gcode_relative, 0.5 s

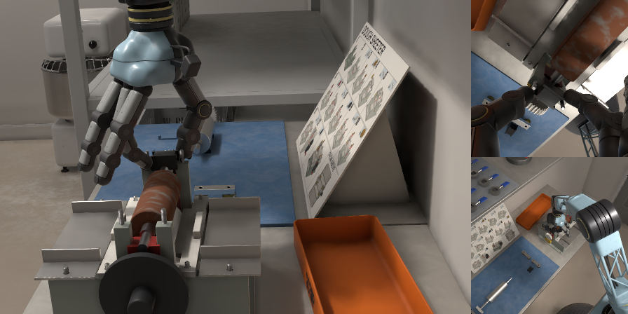R 671 -187 179, 1 1 -100, -76 -65 -1, 40, tips 0 -34 175, 30 107 171, 0 30 178, -30 106 171. Camera 892 -1083 503, -12 93 -35, 99 12 -4

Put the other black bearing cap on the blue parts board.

G91 G1 X-0.2 Y0.3 Z2.3 A-0.5 B-0.3 C27.6 S19.7
M100 (thumb) 0.0 1.0 0.2
M100 (index) 0.0 -6.8 2.6
M100 (middle) 0.0 -1.3 0.6
M100 (ring) 0.0 -2.9 1.6
